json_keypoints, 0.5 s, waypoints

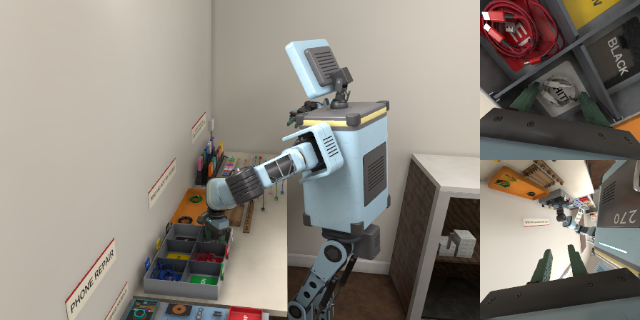R 346 -202 353, -10 98 -20, -99 -12 -9, 31. L 275 459 18, 2 6 -100, 97 -23 1, 77. Base. Camera -604 1449 872, 57 -74 -35, -78 -62 3
{"right": {"points": [357.3, -319.3, 376.9, 370.7, -199.3, 355.7, 320.5, -205.2, 351.2]}, "left": {"points": [271.8, 452.1, 137.9, 321.8, 447.8, 18.5, 227.2, 470.2, 17.7]}, "base": [0.0, 0.0, 0.000]}

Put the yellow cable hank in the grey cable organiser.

{"right": {"points": [357.3, -319.2, 376.9, 370.7, -199.1, 355.7, 320.5, -205.1, 351.2]}, "left": {"points": [275.6, 449.6, 200.0, 324.5, 444.4, 80.2, 229.9, 466.9, 80.1]}, "base": [0.1, 0.0, 0.000]}
